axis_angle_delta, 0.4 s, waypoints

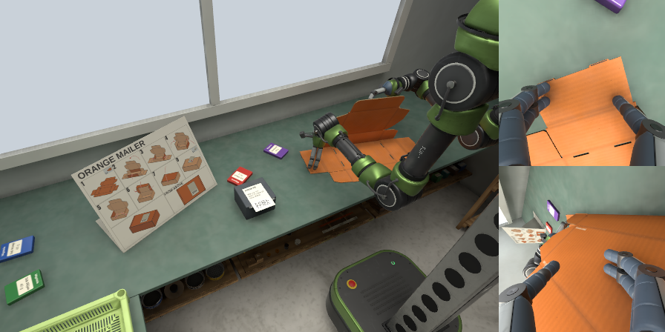R 522 -65 987, -8 77 -63, -28 -63 -73, 65, tips 0 -42 145, 12 41 147, -12 40 146. L 519 208 819, 4 7 -100, 78 -63 -1, 92, tips 0 55 146, 12 -54 147, -12 -55 146. Base. Camera -245 877 1685, 66 -31 -68, -42 -91 0

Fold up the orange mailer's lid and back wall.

right position: 0.0 5.2 -8.7; rotation: -0.88 -0.45 -0.17 12.9; gripper: 6.7; thumb: 0.0 0.0 0.0; index: 0.0 0.0 0.0; middle: 0.0 0.2 0.1
left position: -0.2 0.1 -1.5; rotation: 0.85 0.52 0.02 0.6; gripper: 9.4; thumb: 0.0 0.2 0.0; index: 0.0 0.0 0.0; middle: 0.0 0.3 0.2
base: 0.0 0.0 0.0
